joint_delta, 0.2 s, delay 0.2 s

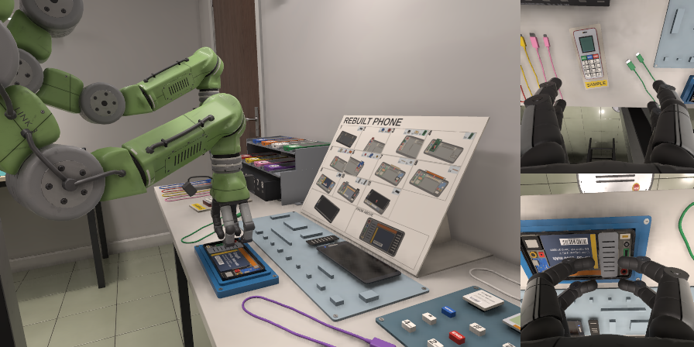R joints -26 -16 30 94 126 139 63, 379 -52 32, 0 -1 -100, 0 100 -1, 29, tips 18 -23 130, 18 22 131, -18 23 131, -18 -22 131. L joints 15 -32 87 60 65 -154 141, 431 289 173, 0 0 -100, 0 -100 0, 126, tips 18 74 147, 18 -74 147, -18 -74 147, -18 74 147. Torso joints 730. Base. Camera 207 -693 303, 34 92 -19, 93 -36 -5

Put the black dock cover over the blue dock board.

R572633480375516477444499t500501500i500500500m500500499 L500499500501500500500500 B500500500
